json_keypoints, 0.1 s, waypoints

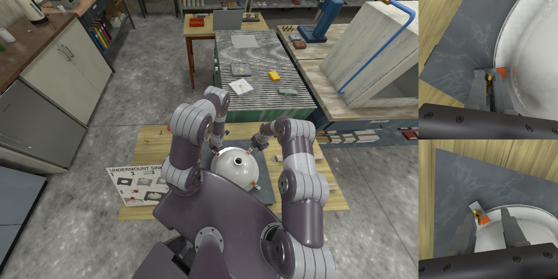R 493 15 122, 0 -1 -100, -47 -88 1, 42. L 354 229 90, 0 0 -100, -42 -91 0, 13. Base. Head 34 60. Camera -2 39 942, 41 28 -87, 56 -83 0
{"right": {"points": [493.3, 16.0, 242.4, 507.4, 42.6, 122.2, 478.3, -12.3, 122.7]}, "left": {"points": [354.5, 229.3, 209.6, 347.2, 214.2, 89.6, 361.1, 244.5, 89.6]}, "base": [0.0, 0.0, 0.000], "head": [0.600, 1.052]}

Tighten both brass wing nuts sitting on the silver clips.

{"right": {"points": [495.0, 42.7, 225.2, 508.6, 70.4, 105.1, 480.4, 15.0, 105.2]}, "left": {"points": [354.3, 228.9, 209.7, 349.7, 219.9, 89.7, 358.2, 238.4, 89.7]}, "base": [-0.4, 0.6, 0.000], "head": [0.583, 1.050]}
